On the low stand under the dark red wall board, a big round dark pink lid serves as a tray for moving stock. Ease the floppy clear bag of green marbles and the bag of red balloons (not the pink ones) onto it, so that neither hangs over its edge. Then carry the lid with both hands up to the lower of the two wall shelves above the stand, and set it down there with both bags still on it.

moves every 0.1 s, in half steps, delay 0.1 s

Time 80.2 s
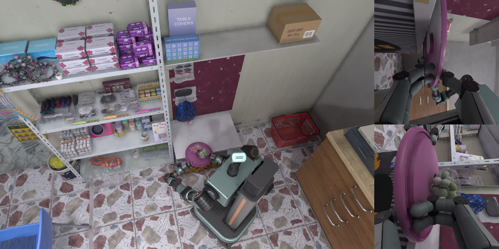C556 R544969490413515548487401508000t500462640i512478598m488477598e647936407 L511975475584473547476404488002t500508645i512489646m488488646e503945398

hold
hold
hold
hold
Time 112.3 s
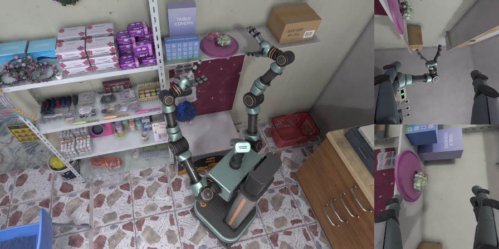C556 R589710532436513576492401510126t500425646i512574647m488574647e604779487 L522722489579470553479405478126t500575646i512426646m488427647e490812425

R500460496e496462505 L500460496e500460500
R500458496e499462503 L500458496e500460500
R500458496e499460503 L501460497e500460500
R501458495e498462501 L501460495e500460500
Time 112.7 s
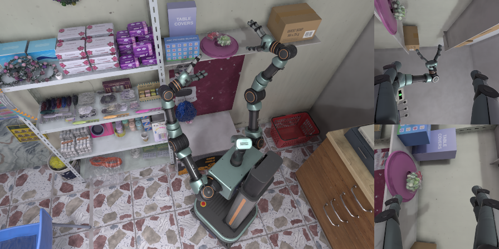C556 R589701533436513576492401510126t500425646i512574647m488574647e604770487 L522713489579470553479405478126t500575646i512426646m488427647e490803425

R501458497e498462504 L500460496e500460500
R500460496e498462504 L500460496e500460500
R500460496e499462503 L501458497e500458500
R500460496e499462503 L501460497e500460500
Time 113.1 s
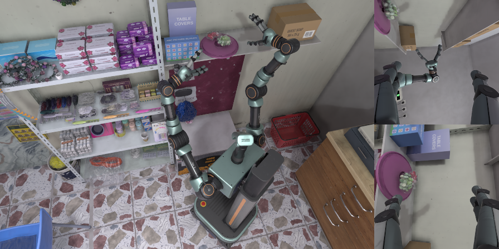C556 R589692532436513576492401510126t500425646i512574647m488574647e604761487 L522705489579470553479405478126t500575646i512426646m488427647e490794425

R501458497e499462503 L501460495e500460500
R501458497e499462503 L501460495e500462500
R501458495e498462504 L500460496e500460500
R501458495e498462504 L500460496e500460500
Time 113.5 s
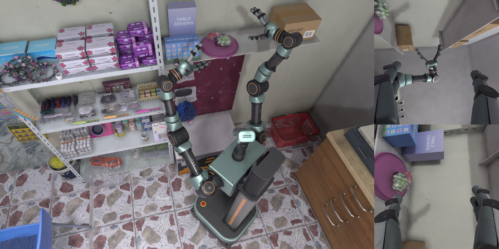C556 R589684533436513576492401510126t500425646i512574647m488574647e604753487 L522696489579470553479405478126t500575646i512426646m488427647e490786425

R501462497e497464507 L500462496e498462501
R501468497e492470514 L501470497e498472504
R500476496e492478514 L501478497e497482507
R498488497e495488508 L501488497e499490503
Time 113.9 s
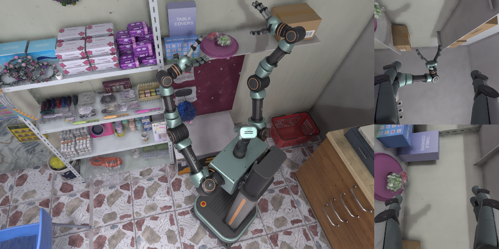C556 R589676532436513576492401510126t500425646i512574647m488574647e603745488 L522689489579470553479405478126t500575646i512426646m488427647e490778426

Re499498503
hold
hold
hold
hold
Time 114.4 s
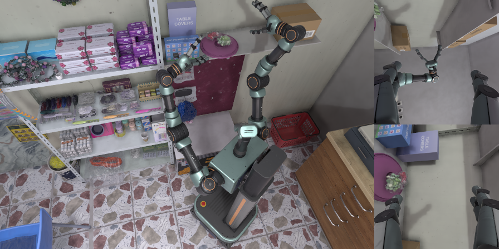C556 R589676532436513576492401510126t500425646i512574647m488574647e602743489 L522688489579470553479405478126t500575646i512426646m488427647e490777426

hold
hold
hold
hold
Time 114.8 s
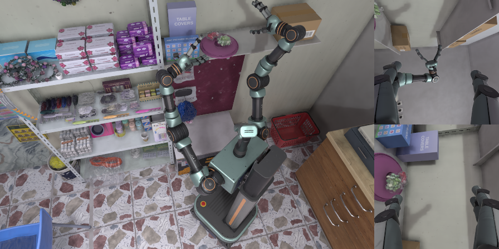C556 R589676533436513576492401510126t500425646i512574647m488574647e602743489 L522688489579470553479405478126t500575646i512426646m488427647e490777426

hold
hold
hold
hold
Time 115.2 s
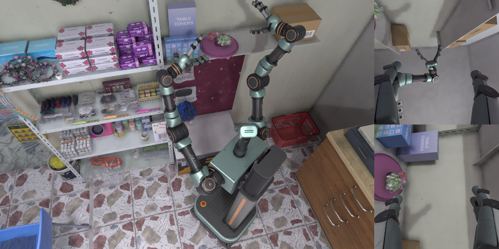C556 R589676532436513576492401510126t500425646i512574647m488574647e602743489 L522688489579470553479405478126t500575646i512426646m488427647e490777426

done
